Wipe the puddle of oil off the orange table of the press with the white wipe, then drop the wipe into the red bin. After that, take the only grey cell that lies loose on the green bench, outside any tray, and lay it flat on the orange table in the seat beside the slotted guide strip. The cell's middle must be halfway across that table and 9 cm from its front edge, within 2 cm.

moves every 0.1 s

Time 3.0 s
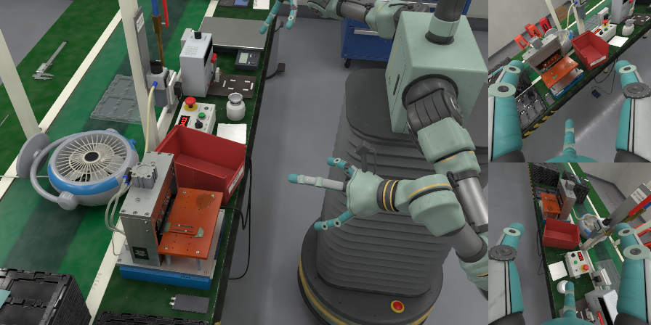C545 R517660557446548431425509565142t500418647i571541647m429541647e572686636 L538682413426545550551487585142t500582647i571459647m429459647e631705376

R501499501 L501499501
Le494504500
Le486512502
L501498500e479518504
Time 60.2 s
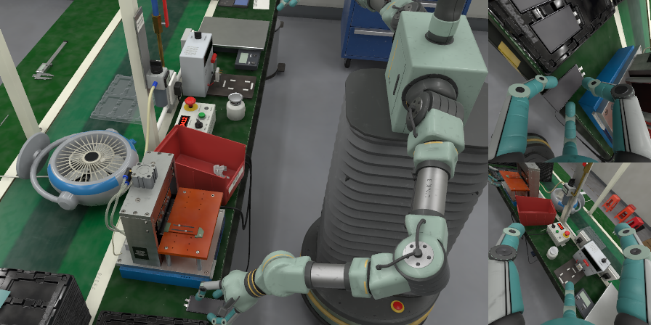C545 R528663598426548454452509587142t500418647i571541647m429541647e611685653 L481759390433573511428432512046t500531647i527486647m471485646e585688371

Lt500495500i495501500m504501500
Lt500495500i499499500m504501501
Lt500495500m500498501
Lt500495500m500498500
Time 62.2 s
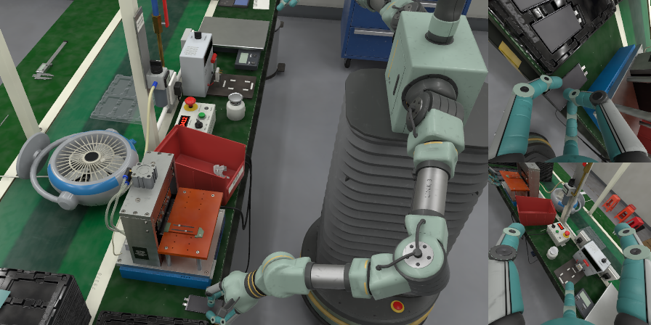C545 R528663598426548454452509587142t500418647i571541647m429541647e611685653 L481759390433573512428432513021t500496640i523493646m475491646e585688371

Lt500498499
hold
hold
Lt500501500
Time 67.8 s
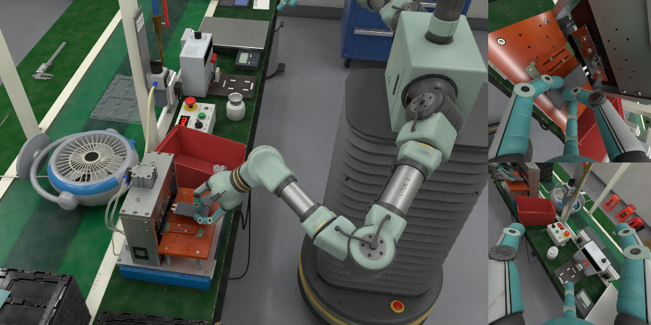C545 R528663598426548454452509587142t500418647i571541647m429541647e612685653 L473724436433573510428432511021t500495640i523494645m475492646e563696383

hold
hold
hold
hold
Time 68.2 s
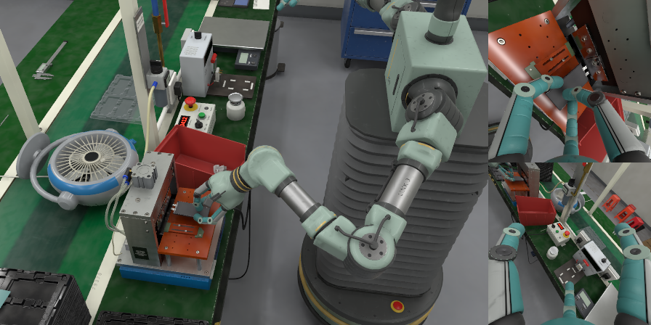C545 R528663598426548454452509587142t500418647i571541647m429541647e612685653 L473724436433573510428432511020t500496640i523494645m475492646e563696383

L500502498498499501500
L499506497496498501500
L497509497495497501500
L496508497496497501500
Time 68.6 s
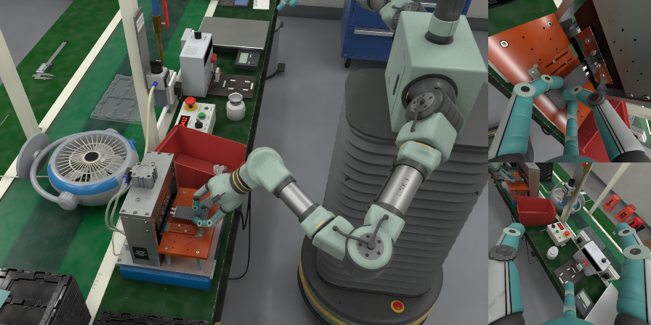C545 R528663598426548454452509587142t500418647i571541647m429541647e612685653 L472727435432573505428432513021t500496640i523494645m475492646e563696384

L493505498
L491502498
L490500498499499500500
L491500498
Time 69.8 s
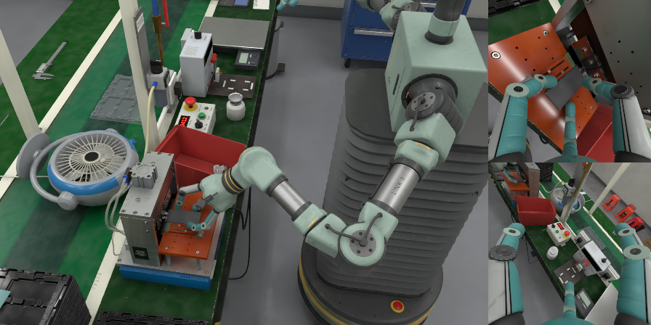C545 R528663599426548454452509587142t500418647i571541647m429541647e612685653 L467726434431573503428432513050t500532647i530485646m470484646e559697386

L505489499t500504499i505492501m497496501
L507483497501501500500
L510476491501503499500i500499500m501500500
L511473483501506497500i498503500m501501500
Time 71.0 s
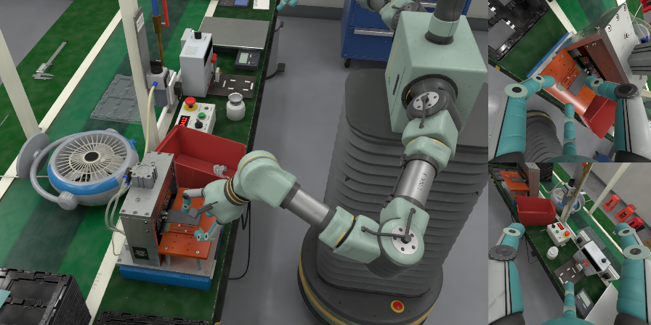C545 R528663598426548454452509587142t500418647i571541647m429541647e612685653 L476707414445581521424441529054t500534646i530482647m469482647e570681376

L501498500500500500500
hold
hold
hold
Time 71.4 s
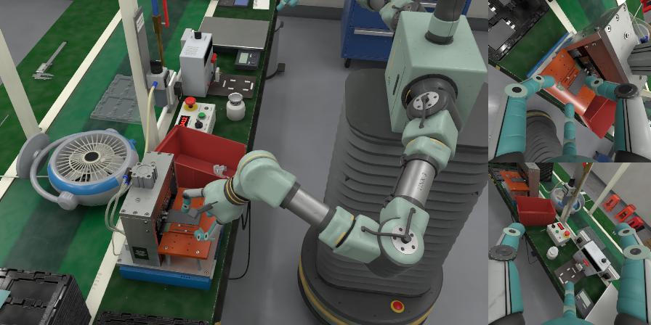C545 R528663598426548454451509587142t500418647i571541647m429541647e612685653 L475707414445581521424441529054t500534646i530483647m469482647e570681376

hold
hold
L501499501
hold
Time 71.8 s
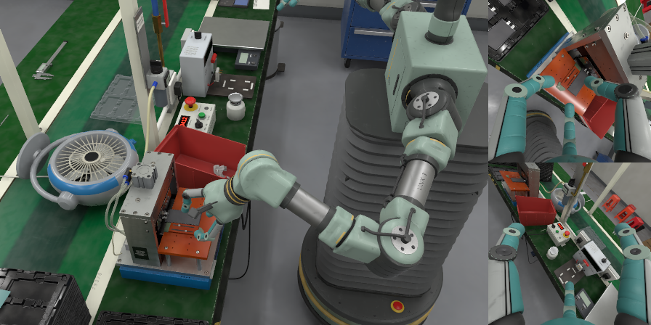C545 R528663598426548454451509587142t500418647i571541647m429541647e612685653 L475707414445581521425441529054t500534646i530483647m469482647e570681376

hold
hold
hold
hold
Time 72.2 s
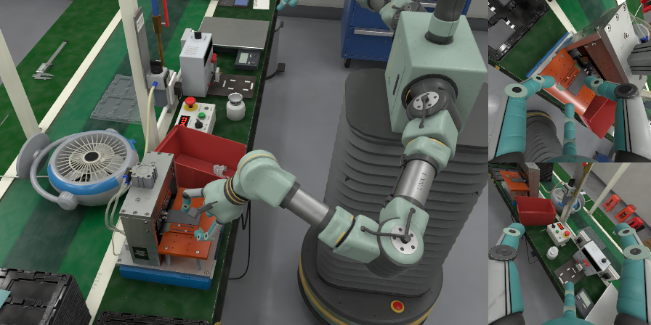C545 R528663598426548454452509587142t500418647i571541647m429541647e612685653 L475707414445581521425441529054t500534646i530483647m469482647e570681376

hold
hold
hold
hold
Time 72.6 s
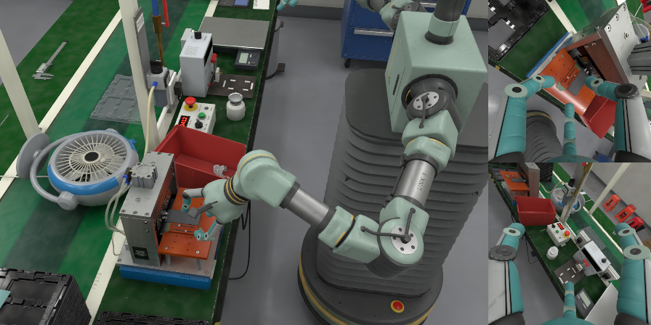C545 R528663598426548454452509587142t500418647i571541647m429541647e612685653 L475707414445581521425441529054t500534646i530483647m469482647e570681376

hold
hold
hold
hold
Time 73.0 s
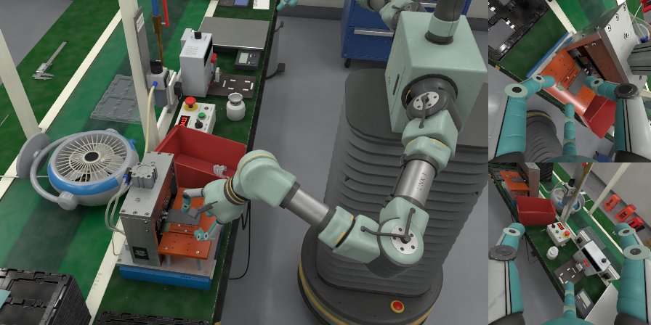C545 R528663598426548454452509587142t500418647i571541647m429541647e612685653 L475707414445581521424441529054t500534646i530483647m469482647e570681376

hold
hold
hold
hold
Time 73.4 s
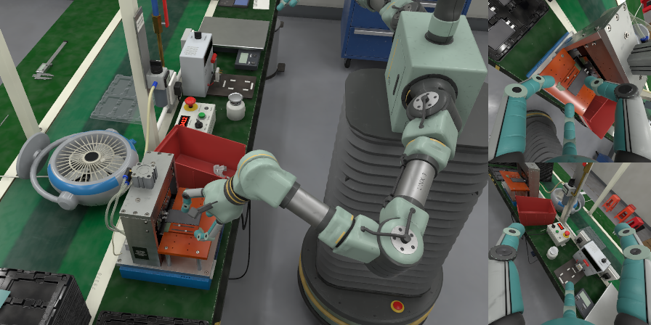C545 R528663598426548454452509587142t500418647i571541647m429541647e612685653 L475707414445581521424441529054t500534646i530483647m469482647e570681376

done
